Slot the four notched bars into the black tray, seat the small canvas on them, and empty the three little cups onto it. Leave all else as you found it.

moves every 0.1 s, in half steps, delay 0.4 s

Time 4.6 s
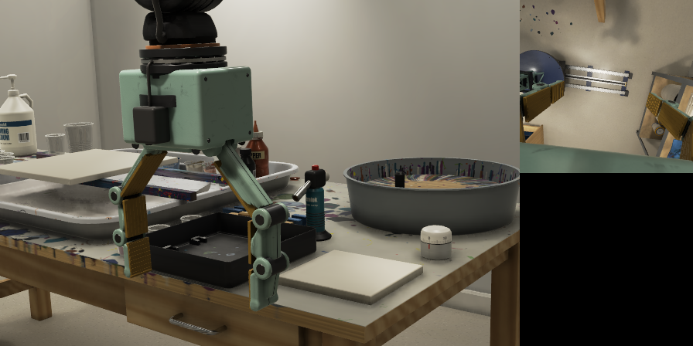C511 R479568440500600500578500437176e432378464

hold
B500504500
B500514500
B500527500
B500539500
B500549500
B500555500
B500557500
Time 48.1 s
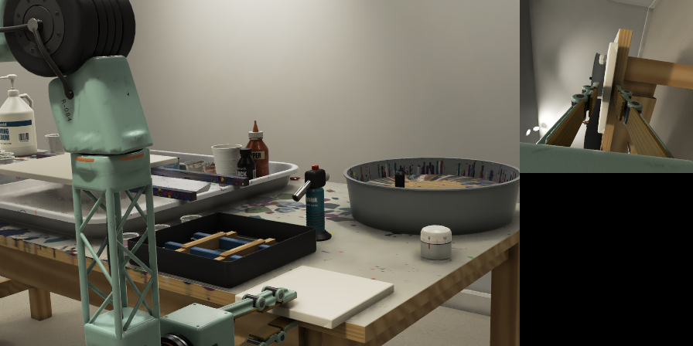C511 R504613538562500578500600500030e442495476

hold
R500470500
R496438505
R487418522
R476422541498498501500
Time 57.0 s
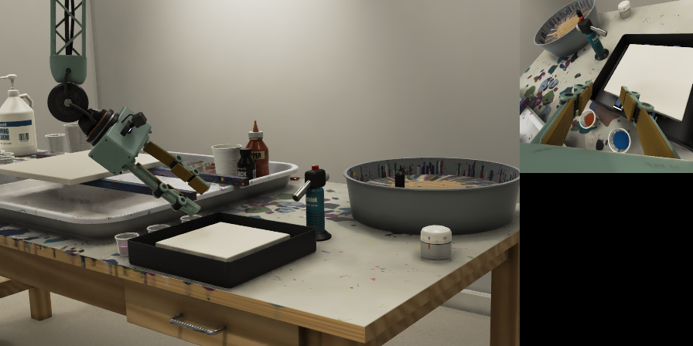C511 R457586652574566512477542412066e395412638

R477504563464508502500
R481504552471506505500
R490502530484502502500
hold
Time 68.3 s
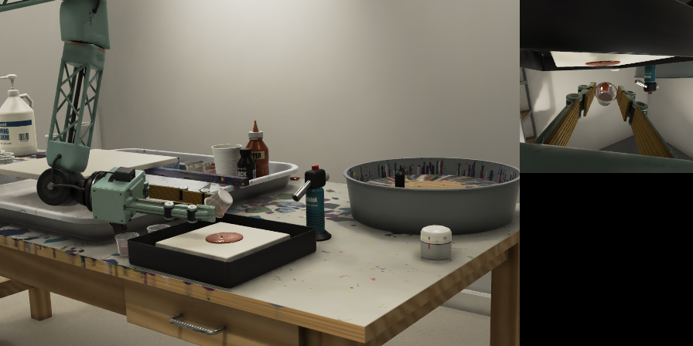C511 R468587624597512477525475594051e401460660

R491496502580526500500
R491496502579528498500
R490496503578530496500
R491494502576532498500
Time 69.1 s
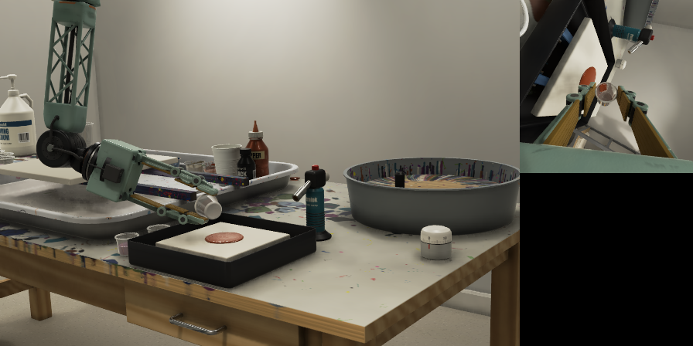C511 R464585625590536476537407499051e396437655

R487498540562538498500
R486498558553534500500
R483500583546530501500
R480500603544530499500
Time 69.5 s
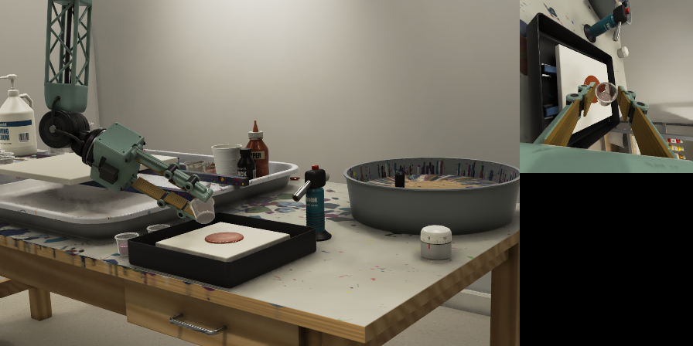C511 R462584626586546476528420446051e393426650

R477502615544532499500
R475504617543532500500
R478512617543530500500
R481526607540526500500
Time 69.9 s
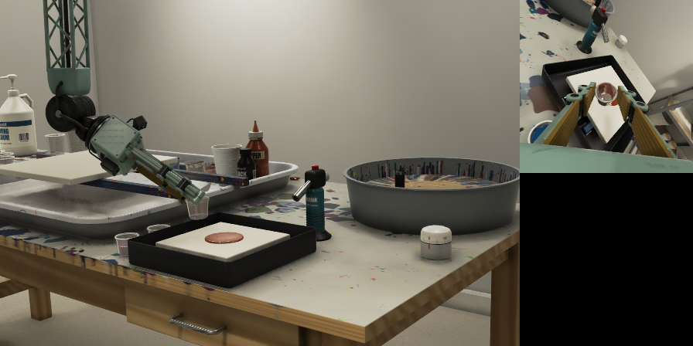C511 R458584639579556476504457410051e385419652

R488556570526516501500
R496582531513506500500
R502578506
R502552499503496500515
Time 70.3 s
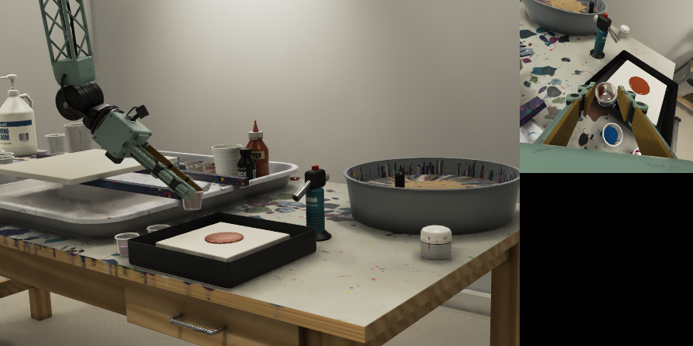C511 R453585664574563476479488403051e374418661

R499522496
R500508497
hold
hold
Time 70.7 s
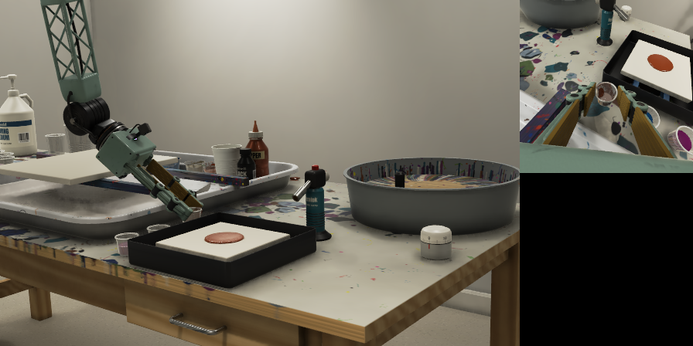C511 R451600675572565476469499405051e373430668

hold
hold
hold
hold
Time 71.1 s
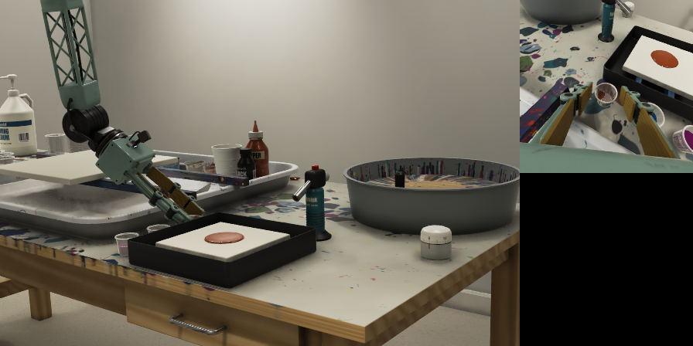C511 R451602674572565478470500405066e374432669

hold
hold
hold
R500472500
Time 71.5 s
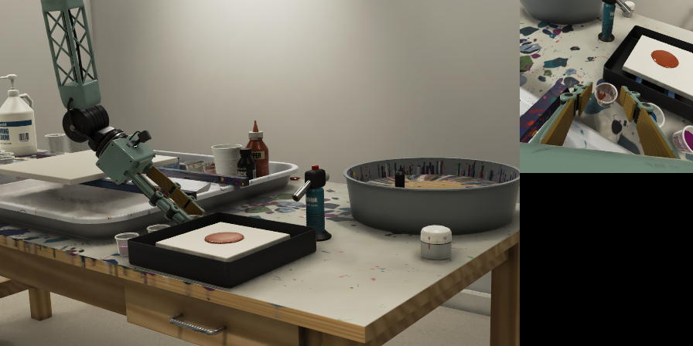C511 R451602674572566478471500404066e374432669

R498446497500502500500
R480438480499508498500
R461454459496518495500
R442474441496526491500
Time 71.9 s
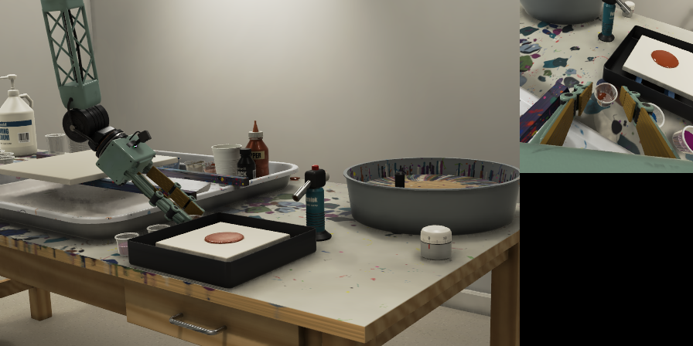C511 R451602674572566478471500404066e374432669

R434488432496530491500
R438490434494530492500
R450484445492526493500
R470488470493516498500
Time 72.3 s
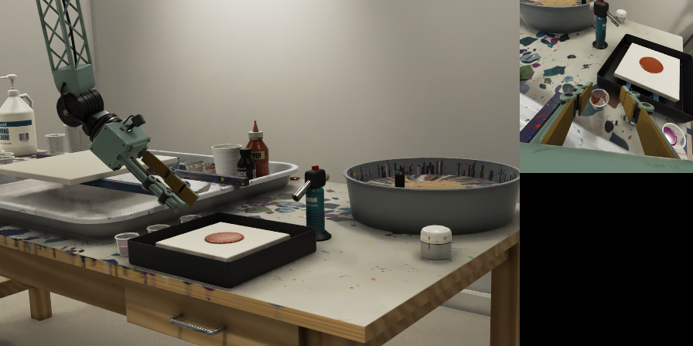C511 R448592671572565475467500406066e370422666

R490498490494508499500
hold
hold
R504522495
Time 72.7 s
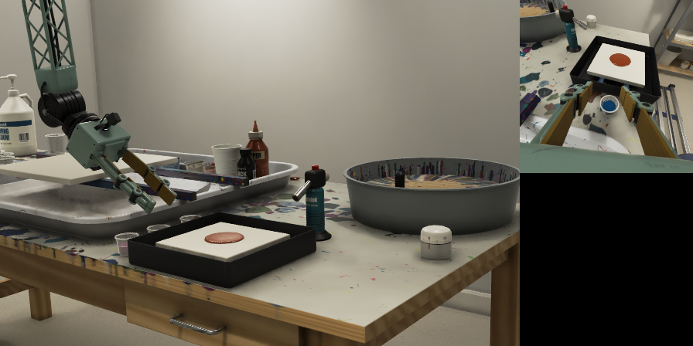C511 R435588658570560461450502413066e364422669

R507546492
R508560494500500500500
R502558496
R502546499
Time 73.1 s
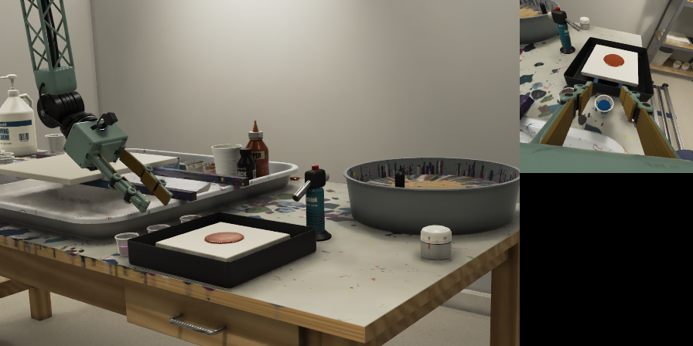C511 R433587655568559456446500416066e363422670

R500532500
R499514498
hold
hold
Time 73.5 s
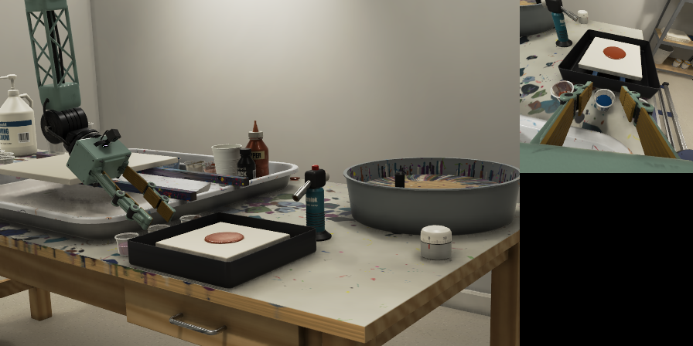C511 R434598654568558455445500416066e367433674

R500498500501500502483
hold
hold
hold
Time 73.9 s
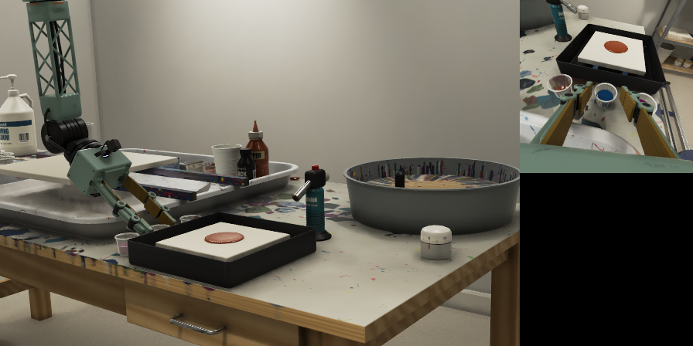C511 R434603654568558456445500416066e367437675

hold
hold
hold
hold
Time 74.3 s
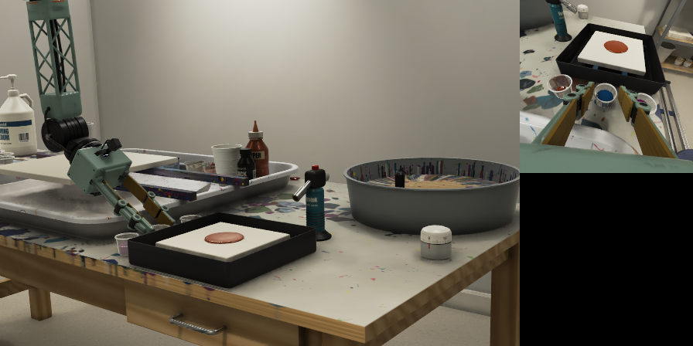C511 R434603654568559456445500416059e368436675

R500468500
R502436499
R508418494504504502500
R525422486507508502500
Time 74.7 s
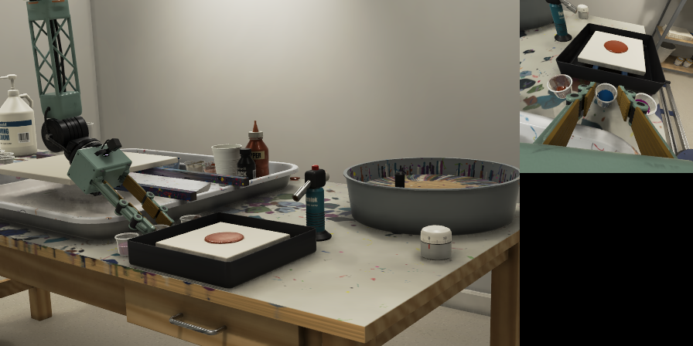C511 R434603654568559456445500416051e368436675

R550446467514516505500
R573472454523524507500
R586494448526526508500
R586498445526526508500
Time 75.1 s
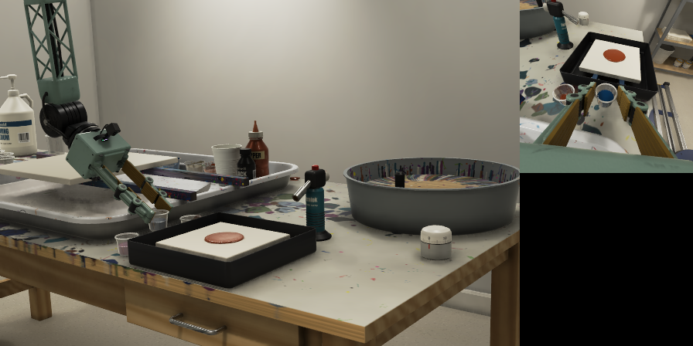C511 R435591654567560456445501416051e366425670

R586498445526528508500
R589498442528528507500
R583496444524524505500
R571496451521520504500
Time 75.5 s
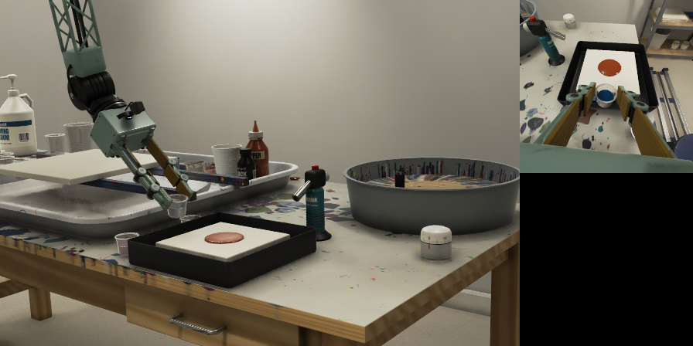C511 R449584645557569456433509427051e379413653

R544496472512512503500
hold
hold
hold
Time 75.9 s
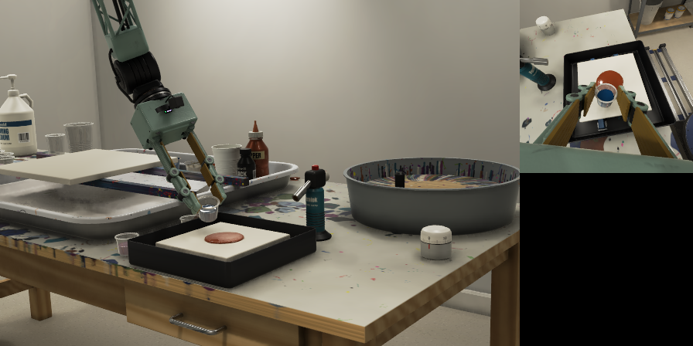C511 R466584634545579459419516443051e395408635

hold
R500500500500500497500
R500500500
hold
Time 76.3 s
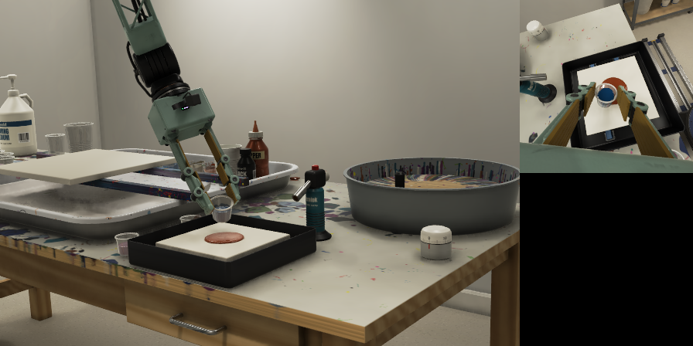C511 R473583629540583462415518451051e399407628

hold
hold
hold
hold
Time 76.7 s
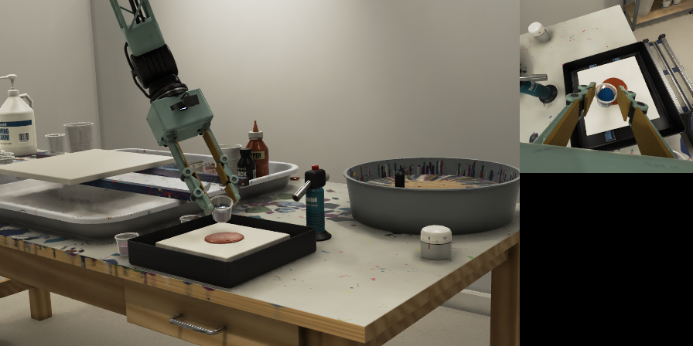C511 R473583629541583462415519451051e399407629

hold
hold
R503500498513520498500
R508500494528542491500
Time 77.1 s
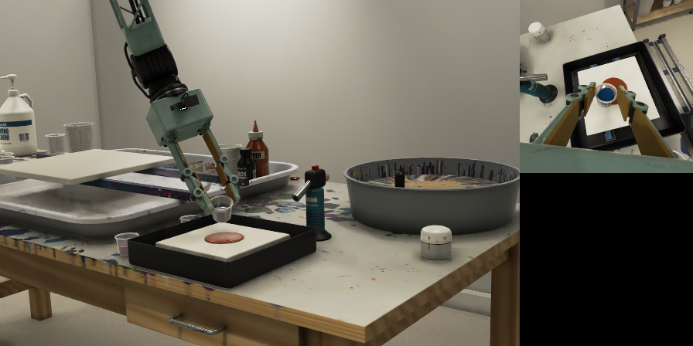C511 R473583629541583462415520451051e399407629

R513500490534554489500
R511502492536558491500
R510502493534560489500
R508502491533562487500
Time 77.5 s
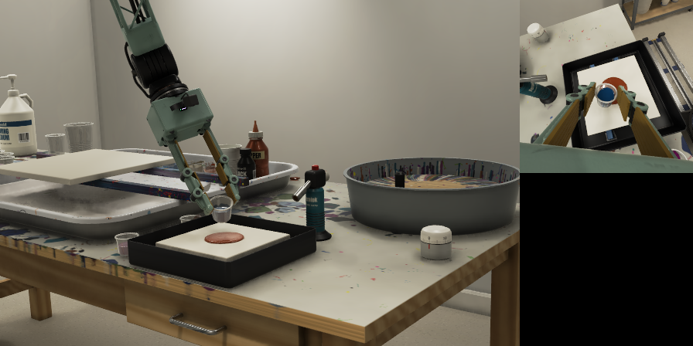C511 R473583629540584462413522456051e399407628

R506502491527562482500
R503504490521562479500
R500506493520562477500
R500506490519562475500
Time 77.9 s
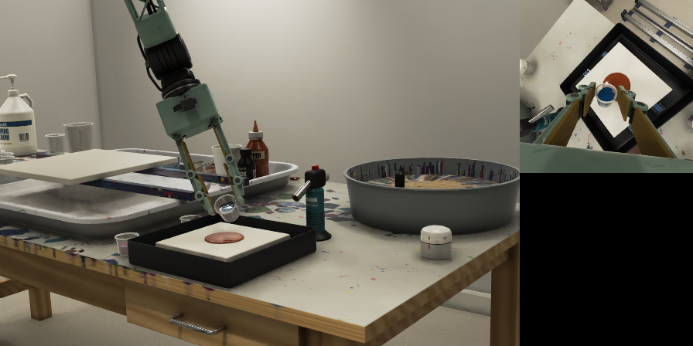C511 R476583627532589469407535504051e402404621

R498506491515556476500
R496508495511548474500
R495508496508544474500
R493508498507540472500
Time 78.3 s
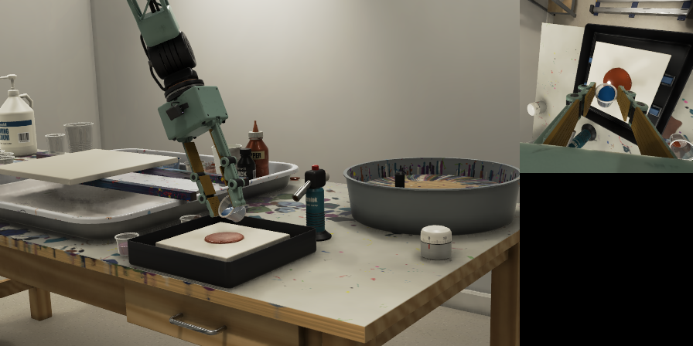C511 R477584625532590471427543553051e404404618

R495508496505540471500
R494508499506538468500
R493506500506538465500
R490502500505536464500
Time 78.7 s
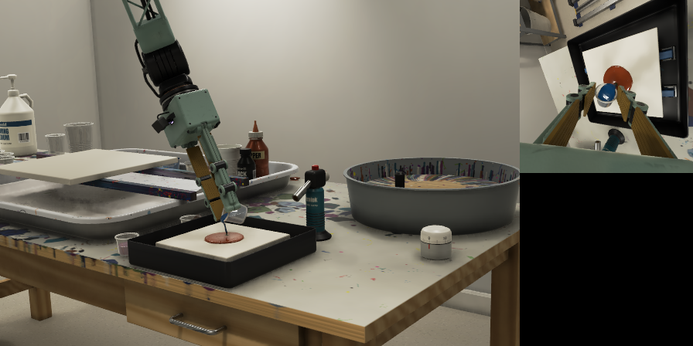C511 R476586624536587467462546580051e403406622

R490500503501534462500
R489500506501532459500
R489500506500528457500
R490500503498522461500
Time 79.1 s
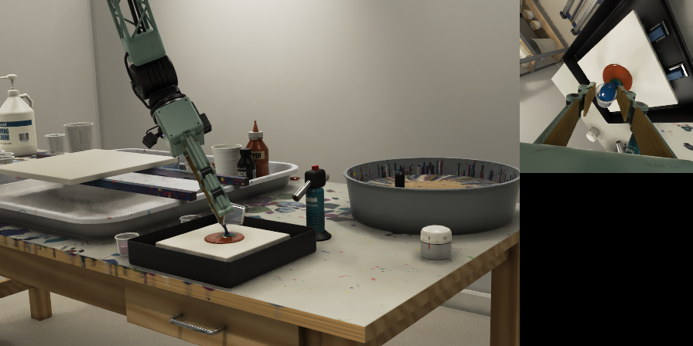C511 R475587623545580459498546589051e402411629

R494500505496518468500
R495500504495514471500
R495500504495510471500
R492502503494508469500
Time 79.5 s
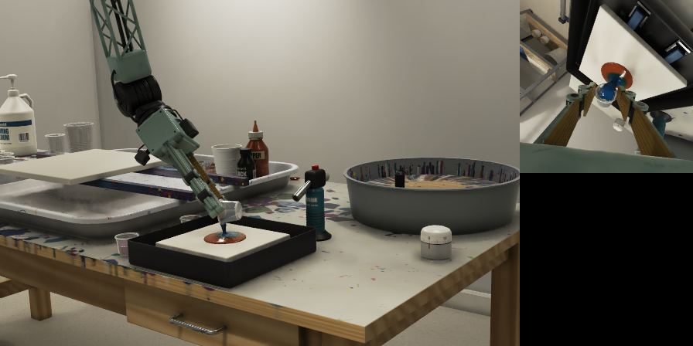C511 R473587624555566450532539586051e398419641

R492500503493508470500
R495500504493506478500
R497500502495504484500
R497500500495504486500
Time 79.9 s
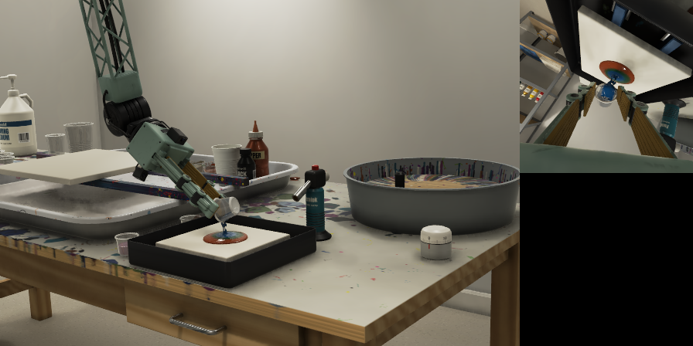C511 R471587625563552442550530581051e396429650

R498500501496502488500
R498502501497502490500
R498498501496502488500
R498500504494500489500
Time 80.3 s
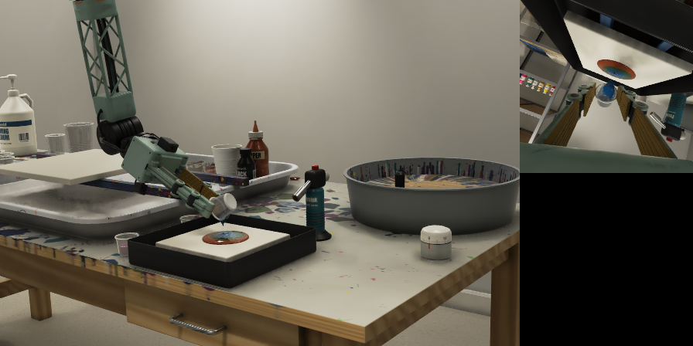C511 R470587626568539438558523578051e394439657

R497500502494500489500
R498500501496500488500
R498500501496502488500
R498500501496502488500
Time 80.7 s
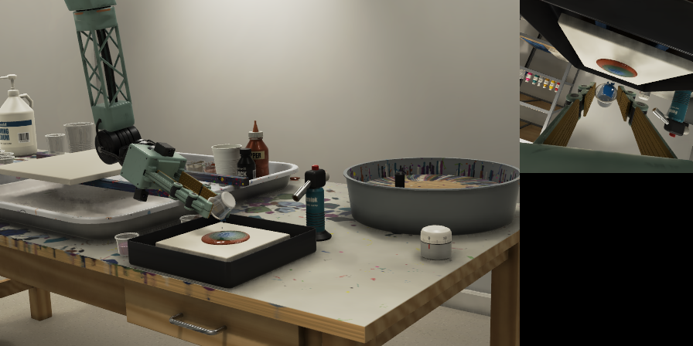C511 R470587626569532435562520576051e394445660

R498500501497500490500
R500500500498500494500
hold
hold
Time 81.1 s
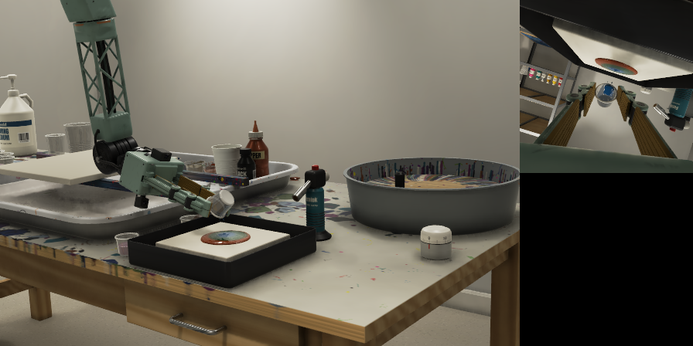C511 R470587626571525434563518575051e393451663

hold
hold
hold
hold
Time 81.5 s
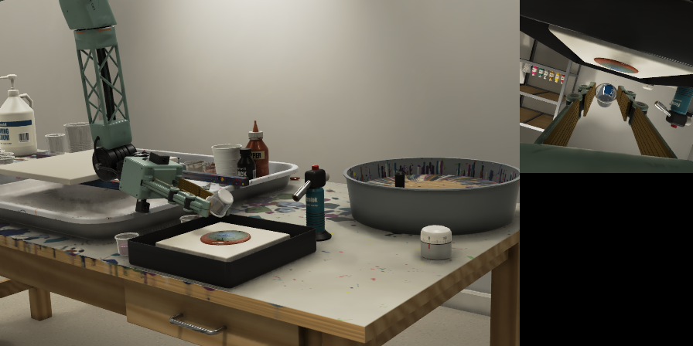C511 R469587626572520433565515575051e393454664

hold
hold
hold
R497498502480492523500
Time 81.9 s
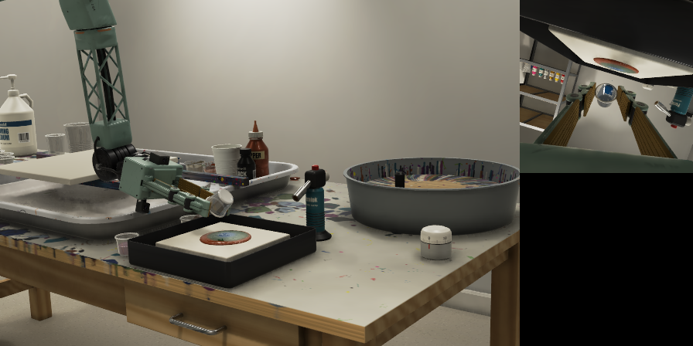C511 R469587626572520433565515575051e393454664

R495496506459482549500
R493494508452478559500
R493496508453478561500
R492498506454476558500
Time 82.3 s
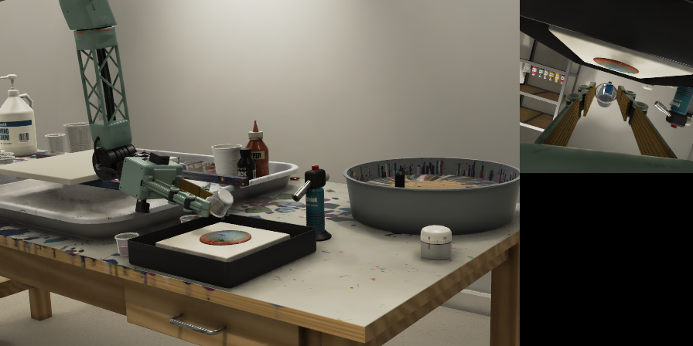C511 R469587626572520433565515575051e393454664

R494496505454474558500
R495494506452472556500
R495494506452470556500
R493496508454468555500
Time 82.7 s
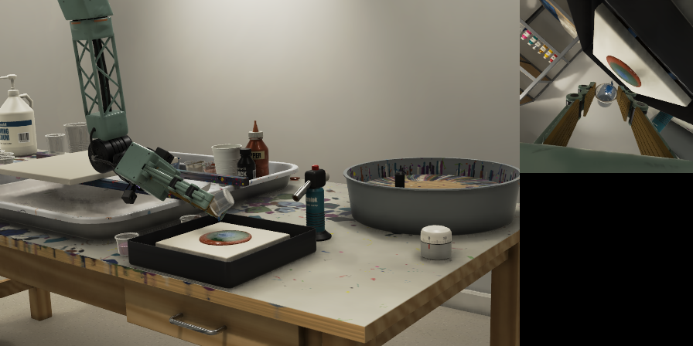C511 R468586628573525436543556571051e392448663

R492496506453468553500
R495496506453466553500
R495496506453466553500
R492496506453464551500
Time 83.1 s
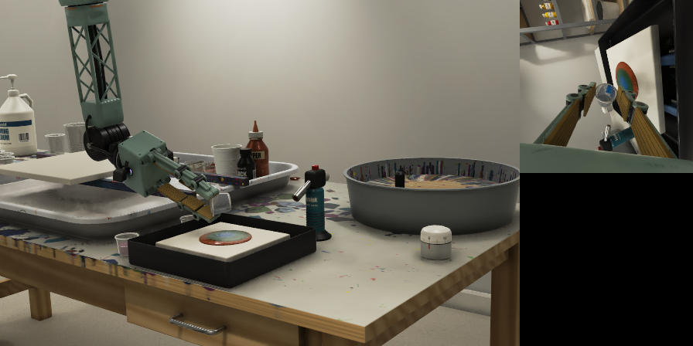C511 R467585629573535441492590543051e390440661

R488496511453462551500
R479494516455462547500
R468494524461466542500
R455494537465468537500
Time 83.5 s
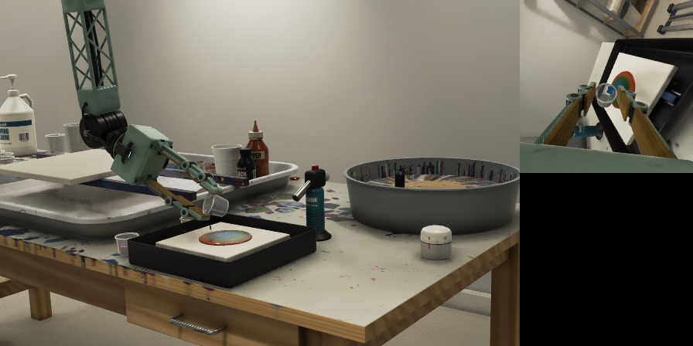C511 R465584630572543445449586501051e389433658

R441494545467470535500
R433498551467472533500
R431502555469472531500
R430514556470470530500
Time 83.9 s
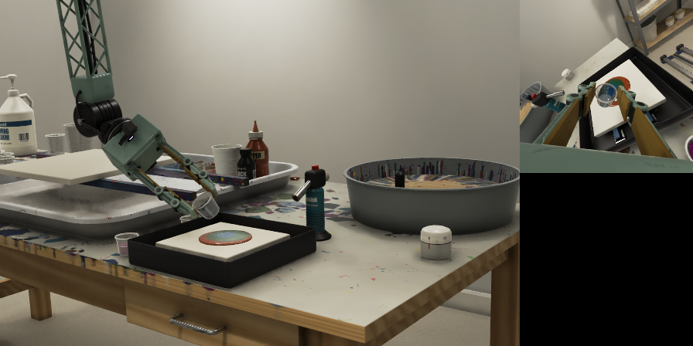C511 R461583634571550450430558458051e385426657

R430524553470470530500
R443546544475474527500
R468576527485486516500
R490586510496494508500
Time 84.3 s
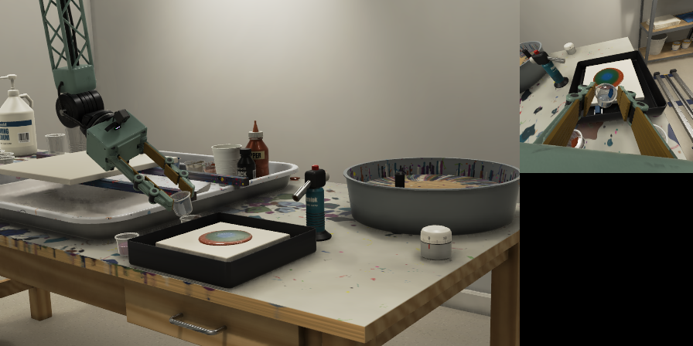C511 R448583643570554453432530433051e373421663

R498570501
R499538498503500500515
R500516500
hold
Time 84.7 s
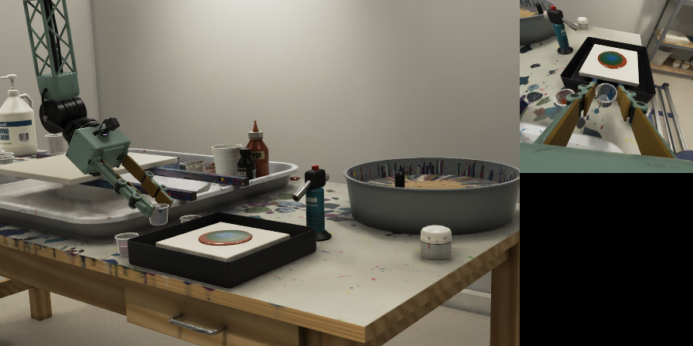C511 R434592654568558455445501417051e366428672

hold
hold
hold
hold
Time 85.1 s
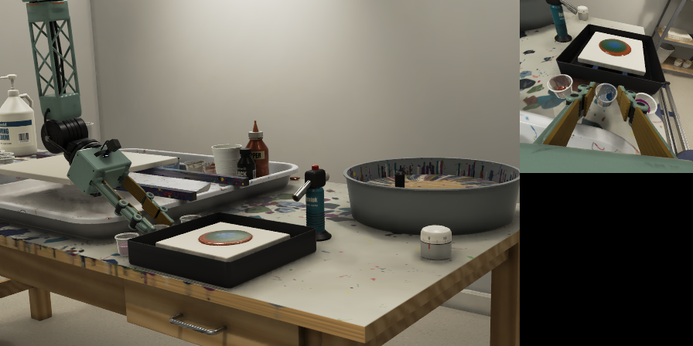C511 R434603654568558455445500416052e367437675

hold
hold
R500472500
R497446500
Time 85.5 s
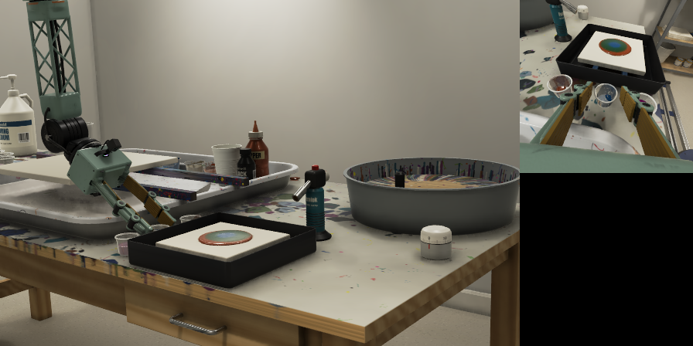C511 R434603654568559456445500416066e368437675

R486432488501500502500
R473438478
R453458458501502504500
R438482444501502504500
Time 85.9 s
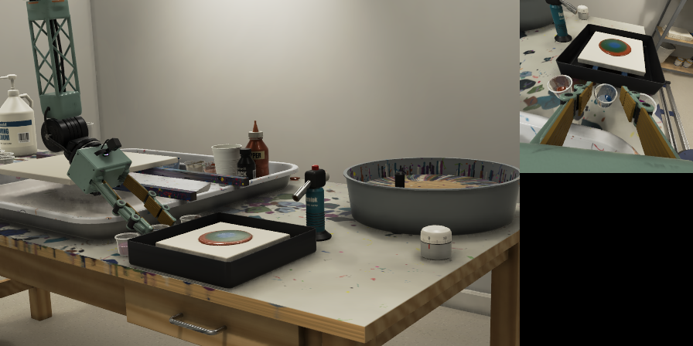C511 R434601654568558456445500416066e367435674

R438496442500502503500
R448498451500502503500
R471498472
hold
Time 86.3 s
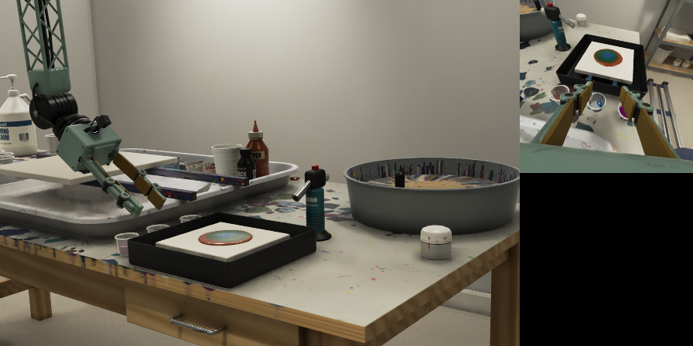C511 R428588649567561457446501416066e363420669

R500502497
hold
R502504499
R504524499
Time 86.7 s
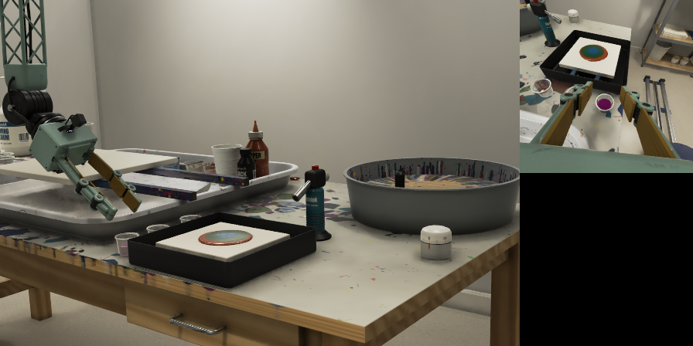C511 R418587639567562459447501415066e359416669

R508544497
R508558497
R504558499
R500546500
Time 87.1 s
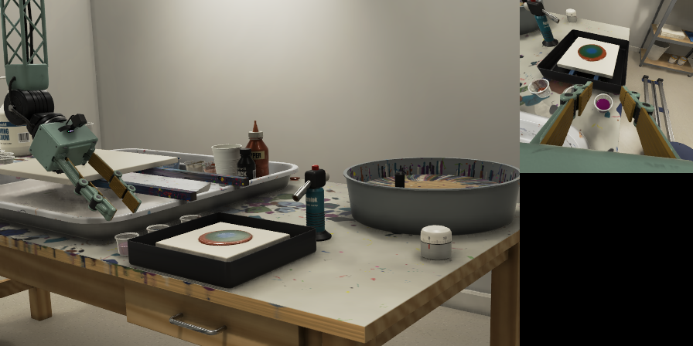C511 R418587639566562458446500416066e359417669

R500530500
R500514500
hold
hold
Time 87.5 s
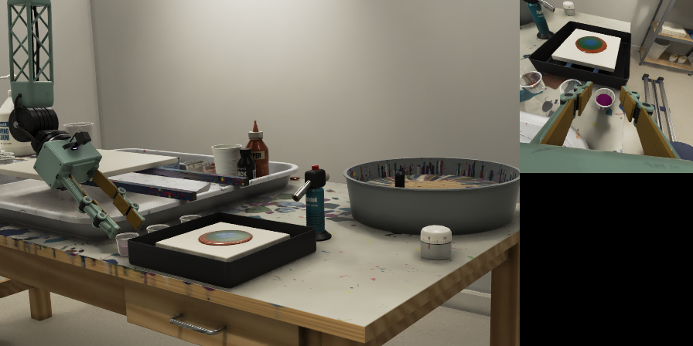C511 R419599638566562457445500416066e363428673

R500498500501500502483
R500500500
R500500500500500500500
hold
